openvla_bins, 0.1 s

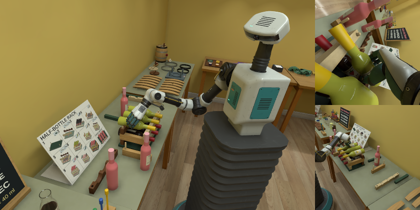R -153 120 1311, -53 67 51, -26 44 -86, 51, tips 16 13 125, 21 79 125, 4 80 126, -13 78 122, -28 75 109. Base. Camera 902, 7 -87 -48

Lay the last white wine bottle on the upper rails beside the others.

128 128 128 128 128 128 146 128 126 128 128 130 128 128 130 128 128 130 128 128 131 128 128 128 128
